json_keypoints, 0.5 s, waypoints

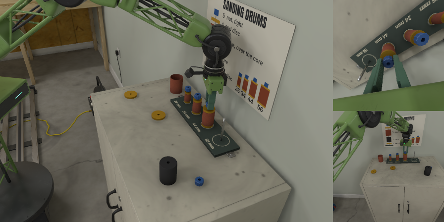R 1067 5 94, 0 0 -100, -23 97 0, 25. Base. Camera 1049 -810 656, -13 80 -59, 98 17 1
{"arm": {"points": [1067.0, 4.4, 213.6, 1072.6, -17.2, 93.5, 1062.0, 26.7, 93.6]}, "base": [0.0, 0.0, 0.000]}

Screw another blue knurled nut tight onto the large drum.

{"arm": {"points": [1066.7, 4.9, 213.7, 1057.4, -10.5, 93.7, 1076.9, 20.2, 93.8]}}
